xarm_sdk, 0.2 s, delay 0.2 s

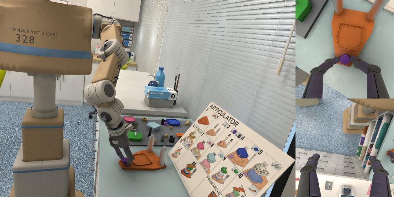R 287 -198 424, 0 0 -100, 0 100 0, 126, tips 0 -74 146, 0 74 147. L 436 321 29, -15 35 -92, 91 41 0, 24, tips 0 21 146, 0 -20 145. Base. Camera 1106 102 509, -88 36 -30, 33 93 15
right.set_servo_cartesian([286.6, -197.9, 423.5, 180.0, -0.2, 179.9])
right.set_gripper_position(850)
right.move_thumb(0.0, -74.4, 146.1)
right.move_index(0.0, 73.6, 146.7)
left.set_servo_cartesian([436.2, 320.6, 29.0, 179.9, -22.4, 114.0])
left.set_gripper_position(164)
left.move_thumb(0.0, 20.9, 145.7)
left.move_index(0.0, -20.0, 145.1)
base.move(0.0, 0.0, 0.0)

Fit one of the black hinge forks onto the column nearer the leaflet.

right.set_servo_cartesian([285.3, -198.6, 423.8, 180.0, -0.1, 179.9])
left.set_servo_cartesian([413.7, 328.5, 69.2, 179.8, -22.5, 114.0])
left.set_gripper_position(205)
left.move_thumb(0.0, 24.1, 145.5)
left.move_index(0.0, -23.2, 145.9)
